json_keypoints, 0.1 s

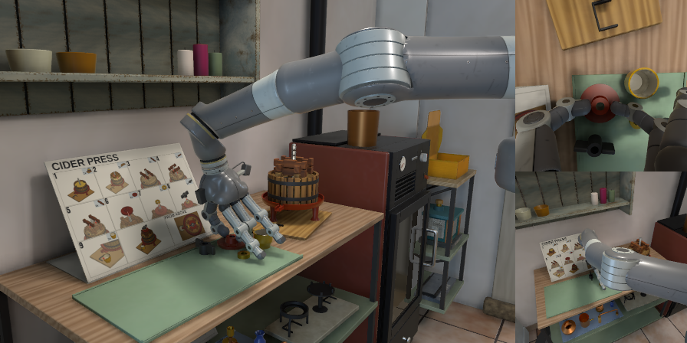R 671 250 23, -4 -25 -97, -100 0 4, 31, tips 0 -29 158, 30 124 158, 0 25 160, -30 119 162. Camera -27 891 381, 68 -70 -20, -72 -70 0
{"arm": {"points": [675.8, 280.9, 139.4, 696.5, 250.2, 22.5, 645.9, 250.4, 24.4], "thumb": [0.0, -28.5, 157.9], "index": [30.3, 123.7, 157.9], "middle": [0.0, 25.4, 159.9], "ring": [-30.3, 118.8, 162.1]}}

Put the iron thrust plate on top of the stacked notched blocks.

{"arm": {"points": [675.5, 280.2, 133.4, 692.7, 249.7, 16.6, 649.6, 249.8, 18.2], "thumb": [0.0, -25.9, 157.9], "index": [30.3, 125.0, 157.3], "middle": [0.0, 20.5, 159.9], "ring": [-30.3, 124.5, 156.4]}}
